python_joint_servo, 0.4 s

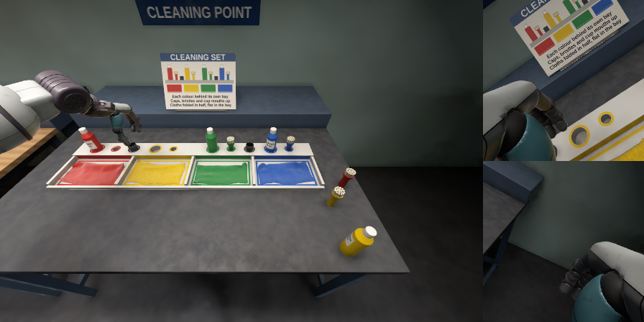R joints 135 118 -100 110 81 -64 4, 423 -746 259, 0 0 -100, 98 -20 0, 56, tips 22 20 153, 30 96 155, 6 96 154. L joints 104 72 -82 103 65 -58 36, 757 439 216, 0 0 -100, -100 1 0, 64, tips 21 -16 153, 30 -100 155, 6 -100 155. Torso joints 473. Base. Head 0 46. Camera 200 0 636, 70 0 -72, 0 -100 0
right.servo_j([2.349, 2.068, -1.751, 1.924, 1.418, -1.117, 0.067])
right.gripper.move(0.056)
right.move_thumb(0.022, 0.020, 0.153)
right.move_index(0.030, 0.096, 0.155)
right.move_middle(0.006, 0.096, 0.154)
left.servo_j([1.807, 1.254, -1.435, 1.793, 1.142, -1.004, 0.633])
left.gripper.move(0.064)
left.move_thumb(0.021, -0.016, 0.153)
left.move_index(0.030, -0.100, 0.155)
left.move_middle(0.006, -0.100, 0.155)
torso.move(0.473)
base.move(0.000, 0.000, 0.000)
head.move(-0.001, 0.799)

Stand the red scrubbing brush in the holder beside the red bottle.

right.gripper.move(0.055)
right.move_index(0.030, 0.095, 0.155)
left.servo_j([1.807, 1.211, -1.441, 1.930, 1.109, -1.028, 0.690])
left.move_middle(0.006, -0.101, 0.154)
head.move(0.001, 0.799)
